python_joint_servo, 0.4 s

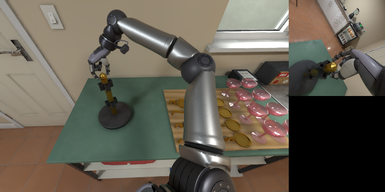R joints 126 45 70 73 -42 -78 -46, 532 -144 297, 0 0 -100, 30 96 0, 17, tips 2 18 105, 23 58 106, 5 37 64, -8 34 56. Torso joints 682. Base. Head -37 46. Camera 116 -50 576, 56 -41 -72, -60 -80 0
arm.servo_j([2.200, 0.789, 1.229, 1.275, -0.729, -1.358, -0.808])
arm.gripper.move(0.017)
arm.move_thumb(0.002, 0.018, 0.105)
arm.move_index(0.023, 0.058, 0.106)
arm.move_middle(0.005, 0.037, 0.064)
arm.move_ring(-0.008, 0.034, 0.056)
torso.move(0.682)
base.move(0.000, 0.000, 0.000)
head.move(-0.641, 0.802)

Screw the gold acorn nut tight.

arm.gripper.move(0.000)
arm.move_thumb(0.005, 0.034, 0.104)
arm.move_index(0.022, 0.042, 0.103)
arm.move_middle(0.005, 0.037, 0.063)
